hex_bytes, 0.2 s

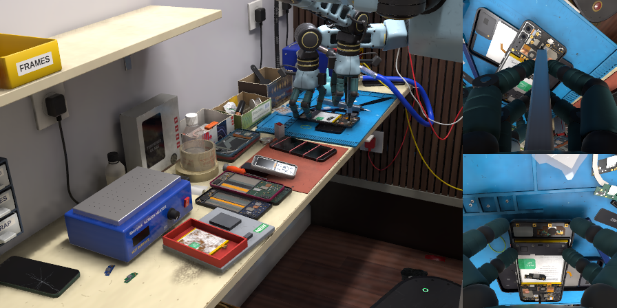R 186 625 1606, 0 100 0, 52 0 85, 60, tips 19 -38 120, 19 38 120, -19 33 117, -19 -33 118. L 271 568 1540, -8 100 3, 5 3 -100, 7, tips 19 13 131, 19 -10 131, -19 -5 130, -19 5 130. Base. Camera 645, -2 42 91, 100 5 0

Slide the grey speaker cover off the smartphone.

80A8017F180080080073B8007FA8158008078138008178338007D983A800800800800800800FFF800800800800800800800800800800800800800800800
